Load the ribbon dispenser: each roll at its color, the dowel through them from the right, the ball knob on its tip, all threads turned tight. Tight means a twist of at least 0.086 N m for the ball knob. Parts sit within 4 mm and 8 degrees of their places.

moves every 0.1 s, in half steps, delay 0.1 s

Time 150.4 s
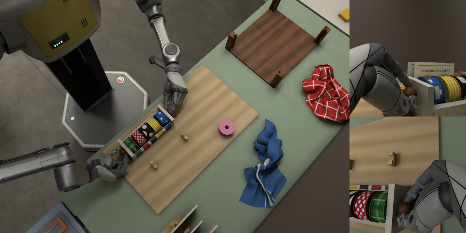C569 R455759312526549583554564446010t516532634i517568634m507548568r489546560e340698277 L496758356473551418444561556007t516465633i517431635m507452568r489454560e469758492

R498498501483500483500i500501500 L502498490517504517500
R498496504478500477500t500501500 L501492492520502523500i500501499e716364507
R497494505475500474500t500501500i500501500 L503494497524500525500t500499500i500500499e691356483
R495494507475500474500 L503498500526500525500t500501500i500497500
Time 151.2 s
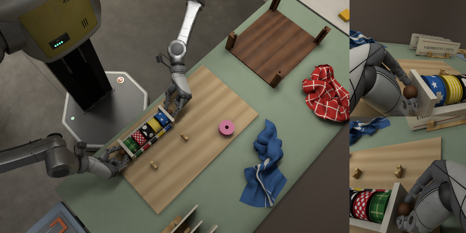C569 R454759312542562566568527431013t515529634i516570635m507548568r489546560e328710286 L498758355455562436432522570014t515469633i516427635m507452568r489454560e523719488

R497496505474502472500 L503498497525502523500t500501501r500501506
R497498505475500471500i500498499 L503498497525500523500m500501505r500501505
R495498507475500474500 L502498499525500523500t500501500r500501504
R495498507480500480500 L500498500520500517500m499501503r500501504
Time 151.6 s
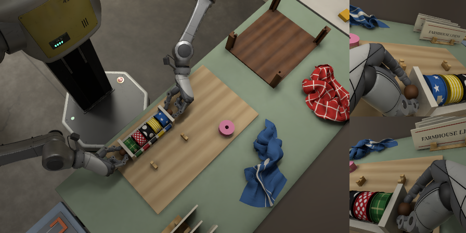C569 R454758312554565554570501429013t515530634i517569634m507548568r489546560e322722296 L498759355443564448430497572014t515470634i516427635m507453574r489455566e534704480

Lm499501503r500501504
Rt500501500 L500498500504500502500t500501501m500501503
R500498503500500497500 Lm500500503
hold
